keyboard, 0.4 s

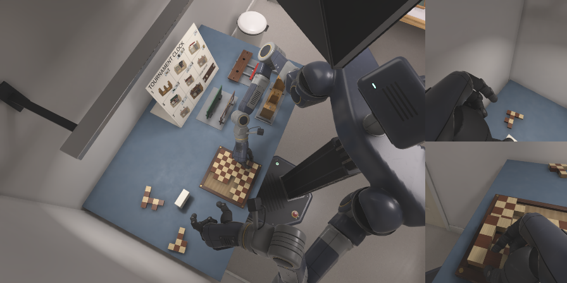R 210 1164 316, 50 82 -26, -45 0 -89, 9, tips 14 30 124, 15 64 125, 7 45 62, -10 43 55, -22 42 51. L 3 706 57, -28 77 58, 90 0 43, 39, tips 15 -10 124, 16 -83 125, 6 -44 74, -10 -40 66, -22 -40 59. Base. Camera 1208, 2 94 34, 100 -2 0

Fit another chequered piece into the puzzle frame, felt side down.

R> d1 s1 x9
